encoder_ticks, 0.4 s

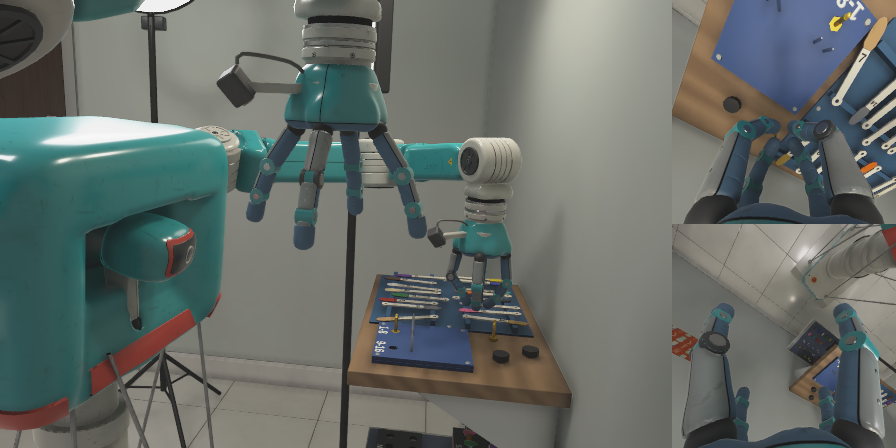R joints 116 56 -74 100 121 -99 -17, 405 -141 257, 0 0 -100, 0 100 0, 126, tips 0 -73 123, 72 0 123, 0 72 123, -72 0 123. L joints 77 57 -59 91 -92 97 -131, 517 265 63, 0 0 -100, -100 2 0, 16, tips 0 14 123, 15 0 123, 0 -15 123, -15 0 123. Torso joints 341. Base. Camera 546 -604 355, -28 94 -21, 96 29 3
3371,2684,1210,3190,3419,922,1853,126,0,-73,123,72,0,123,0,72,123,-72,0,123,2923,2698,1379,3088,1007,3150,552,16,0,14,123,15,0,123,0,-15,123,-15,0,123,341,0,0,2048

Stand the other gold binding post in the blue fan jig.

3370,2684,1210,3190,3419,922,1852,126,0,-73,123,72,0,123,0,72,123,-72,0,123,2938,2665,1367,2991,988,3149,592,15,0,14,123,15,0,123,0,-14,123,-15,0,123,341,0,0,2048
